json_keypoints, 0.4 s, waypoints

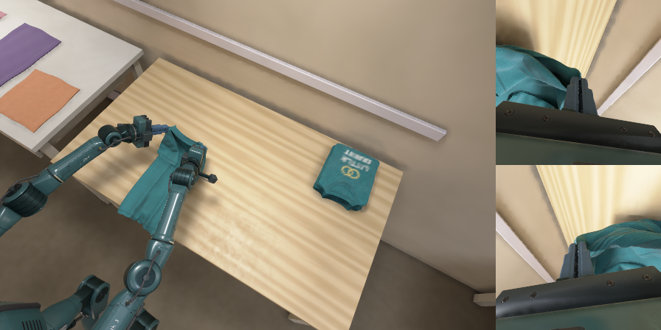R 816 -85 924, 80 26 -55, -56 -1 -83, 3. L 819 92 934, 79 -34 -51, 54 1 84, 3. Base. Camera 414 -474 1844, 42 20 -89, 49 -87 3
{"right": {"points": [720.0, -115.9, 989.6, 822.1, -84.7, 933.5, 809.1, -84.9, 914.5]}, "left": {"points": [724.0, 133.4, 995.1, 824.9, 92.2, 943.6, 812.4, 92.1, 924.4]}, "base": [0.0, 0.0, 0.000]}

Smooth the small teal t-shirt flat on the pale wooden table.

{"right": {"points": [716.5, -115.8, 997.3, 817.4, -84.5, 939.3, 804.9, -84.8, 921.6]}, "left": {"points": [720.2, 133.5, 1002.4, 819.6, 92.2, 948.5, 808.3, 91.9, 931.6]}, "base": [-0.2, 0.0, 0.000]}
